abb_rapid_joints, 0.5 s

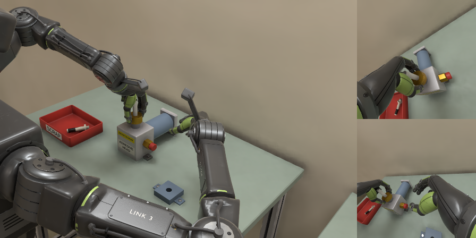R joints 72 70 -67 115 -87 35 -121, 491 -158 177, 0 82 -57, 100 1 0, 32, tips 15 23 124, 23 70 125, 7 70 125, -10 40 66, -21 39 60. L joints 113 18 -106 104 72 -82 99, 497 27 131, -1 2 -100, -98 -20 0, 36, tips 15 -21 124, 24 -73 125, 6 -71 125, -10 -40 59, -21 -40 54. Torso joints 365. Base. Camera -224 -738 755, 66 54 -51, 65 -76 5
T_ROB_R: MoveAbsJ [71.5,70.0,-67.3,114.8,-86.5,34.6,-120.7], vmax, fine, tool0;
T_ROB_R: g_MoveTo 31.8;
T_ROB_R: Set_thumb [14.7,23.5,124.2];
T_ROB_R: Set_index [23.4,70.3,125.2];
T_ROB_R: Set_middle [6.7,70.2,125.3];
T_ROB_R: Set_ring [-10.0,40.1,66.1];
T_ROB_R: Set_little [-21.5,39.5,59.6];
T_ROB_L: MoveAbsJ [112.8,17.8,-106.2,103.7,72.0,-81.7,98.9], vmax, fine, tool0;
T_ROB_L: g_MoveTo 35.7;
T_ROB_L: Set_thumb [14.5,-21.2,124.3];
T_ROB_L: Set_index [23.8,-72.8,125.3];
T_ROB_L: Set_middle [5.9,-71.2,124.7];
T_ROB_L: Set_ring [-9.9,-39.9,59.3];
T_ROB_L: Set_little [-21.2,-39.6,53.8];
Set_torso [365.4];
Set_base [0.0,0.0,0.0];

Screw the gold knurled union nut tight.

T_ROB_R: MoveAbsJ [71.6,70.2,-67.2,114.9,-86.3,34.6,-120.8], vmax, fine, tool0;
T_ROB_R: g_MoveTo 31.7;
T_ROB_R: Set_thumb [14.8,23.6,124.2];
T_ROB_R: Set_index [23.4,70.4,125.2];
T_ROB_R: Set_middle [6.7,70.4,125.3];
T_ROB_R: Set_ring [-10.0,40.2,65.4];
T_ROB_R: Set_little [-21.0,39.5,59.4];
T_ROB_L: MoveAbsJ [107.2,32.5,-101.8,103.3,83.7,-52.2,33.3], vmax, fine, tool0;
T_ROB_L: g_MoveTo 21.3;
T_ROB_L: Set_thumb [17.1,-43.9,118.2];
T_ROB_L: Set_index [22.6,-61.8,123.3];
T_ROB_L: Set_middle [5.8,-64.5,122.7];
T_ROB_L: Set_ring [-9.9,-41.2,56.5];
T_ROB_L: Set_little [-21.2,-40.6,51.9];
Set_torso [364.5];
Set_base [0.1,0.0,0.0];
